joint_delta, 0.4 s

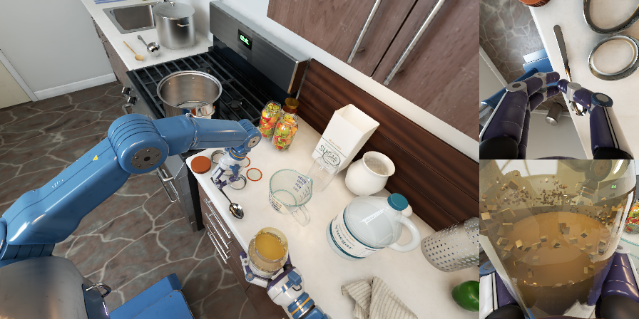R joints 131 10 101 79 -84 -61, 537 -40 1077, 1 100 -8, 100 -1 0, 58, tips 0 -46 143, 12 30 145, -12 29 145. L joints 123 0 60 -1 -82 159, 596 227 979, -35 1 -94, 87 -37 -33, 0, tips 0 6 140, 12 -7 143, -12 -6 143. Torso joints 716. Camera 355 -134 1681, 40 47 -79, 82 -57 8

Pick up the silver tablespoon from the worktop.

R504500503498503501485t500533495i500474493m500473491 L473482451535452623515t500511505i500491504m500490504
